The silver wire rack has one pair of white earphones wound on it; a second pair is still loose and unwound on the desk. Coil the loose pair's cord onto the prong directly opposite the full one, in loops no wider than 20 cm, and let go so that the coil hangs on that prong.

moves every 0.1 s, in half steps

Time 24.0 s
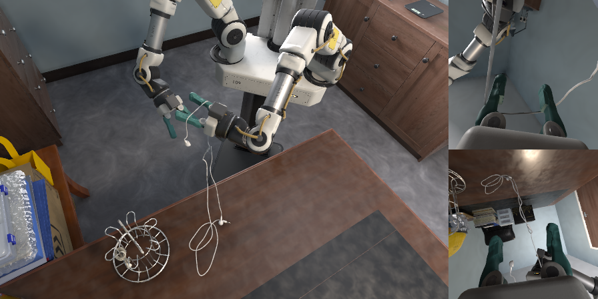C555 R483669381560553439571500570072e480582456 L484626369410491543457500410054e563597411

R541526448499500498500
R546530437497500497500
R552532432
R555530435496502499500
R560530447498502499500
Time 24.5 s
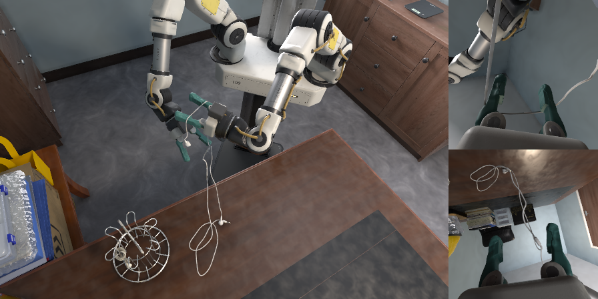C555 R494677365561550439571500571072e475590446 L483626369410491543457500410054e563597411

R562528460e490532465
R559524472
R548516481
R528508490
hold
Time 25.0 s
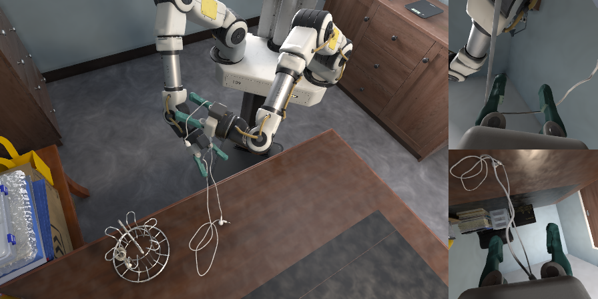C555 R506682357561550438571500570072e474595439 L484626369410491543457500410054e563597411

hold
R501498502500500500460
R501498502500500500460
R503500503500500500460
hold
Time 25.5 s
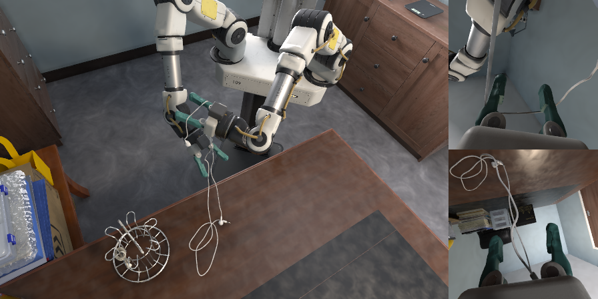C555 R506683358561550438571500570066e474595439 L484626369410491543457500410054e562597411

R502498501500500500460
R502498501500500500460
R502498501500500500468
hold
hold
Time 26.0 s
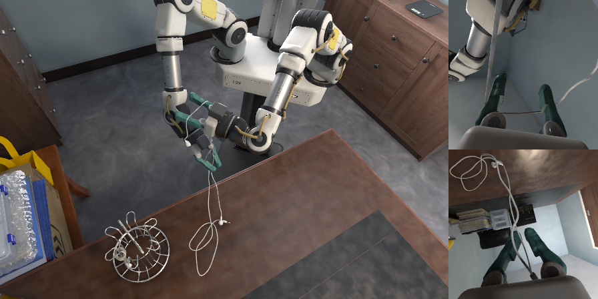C555 R506683357561550438571500570000e474596439 L484626369410491543457500410054e562597411

hold
R496494499498500499500
R466480481495500496500
R434466463492500493500
R416456452490500491500
